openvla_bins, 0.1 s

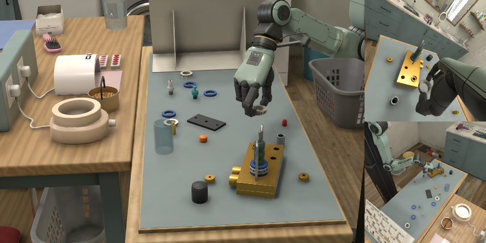R 197 -25 1594, 4 89 45, -56 39 -73, 23, tips 22 27 129, 23 84 130, 8 54 76, -13 52 67. Base. Camera 808, -3 -90 -44

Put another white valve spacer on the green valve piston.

126 128 110 128 140 134 16 128 128 128 128 128 128 128 128 128 128 128 128 128 128 128
